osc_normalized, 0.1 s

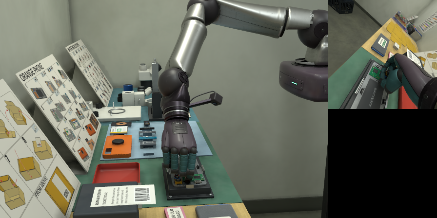R 500 349 27, 0 6 -100, -2 100 6, 0, tips 17 40 105, 19 50 107, 7 43 72, -10 40 64, -21 39 57. Base. Camera 590 1148 406, -5 -97 -25, -100 6 -2

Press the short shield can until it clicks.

[-0.001, -0.001, -0.016, 0.000, 0.000, 0.000, 1.00, 0.000, 0.000, 0.000, 0.000, 0.000, 0.000, 0.000, 0.000, 0.000, 0.000, 0.000, 0.000, 0.000, 0.000, -0.011, 0.000, 0.000, 0.000]
